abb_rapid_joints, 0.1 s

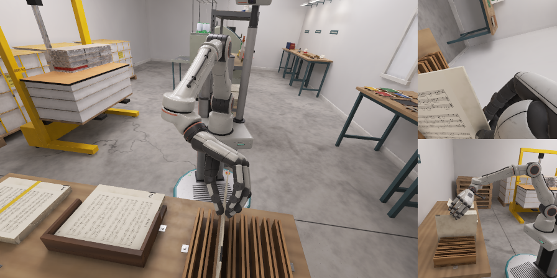R joints 25 27 86 -98 -65 53, 778 -136 224, 64 -8 -77, 27 96 12, 3, tips 21 53 177, 30 77 178, 6 77 178, -18 77 172, -39 79 155. Torso joints 453. Camera 1087 -243 616, -85 15 -51, 14 99 5
MoveAbsJ [25.0,26.6,85.6,-97.7,-65.0,53.3], vmax, fine, tool0;
g_MoveTo 2.6;
Set_thumb [21.4,53.2,176.7];
Set_index [30.3,77.1,177.7];
Set_middle [5.9,77.1,178.4];
Set_ring [-17.9,77.2,172.3];
Set_little [-38.9,79.2,154.6];
Set_torso [453.3];

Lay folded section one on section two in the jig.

MoveAbsJ [24.9,26.5,84.9,-98.0,-65.4,54.2], vmax, fine, tool0;
g_MoveTo 2.5;
Set_thumb [21.6,52.4,176.4];
Set_index [30.2,73.8,177.7];
Set_middle [5.1,78.2,178.0];
Set_ring [-17.9,74.3,172.3];
Set_little [-38.8,76.3,154.6];
